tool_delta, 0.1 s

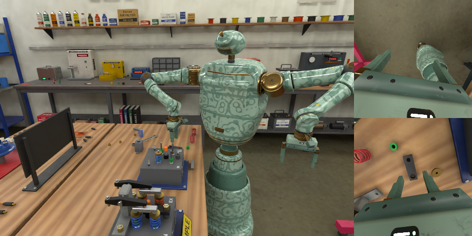R -25 584 1214, 0 100 -1, -37 -1 -93, 50. L 527 524 831, -1 100 0, -92 -1 38, 110. Base. Camera 661, 0 35 94, 100 1 0

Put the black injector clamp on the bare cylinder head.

R499494511500500500500 L500500500 B500500500
